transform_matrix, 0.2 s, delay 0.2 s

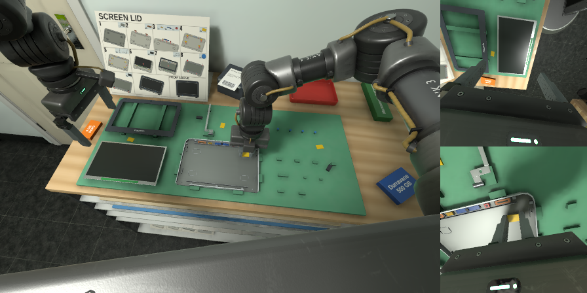R 457 -139 32, 0 0 -100, -23 -97 0, 23. L 477 250 234, 0 0 -100, -94 34 0, 110. Base. Head -7 58. Camera 119 -8 632, 53 -7 -85, -13 -99 0
right matrix: 0.973 -0.231 -0.001 0.457 -0.231 -0.973 0.003 -0.139 -0.002 -0.003 -1.000 0.032; gripper: 0.023
left matrix: -0.343 -0.939 -0.003 0.477 -0.939 0.343 -0.004 0.250 0.005 0.002 -1.000 0.234; gripper: 0.110
base: 0.000 0.000 0.000
head: -0.126 1.007

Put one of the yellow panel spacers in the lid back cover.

right matrix: 0.973 -0.231 0.000 0.458 -0.231 -0.973 0.004 -0.139 -0.001 -0.004 -1.000 0.029; gripper: 0.018
left matrix: -0.343 -0.939 -0.003 0.477 -0.939 0.343 -0.003 0.249 0.004 0.002 -1.000 0.234
head: -0.123 1.007
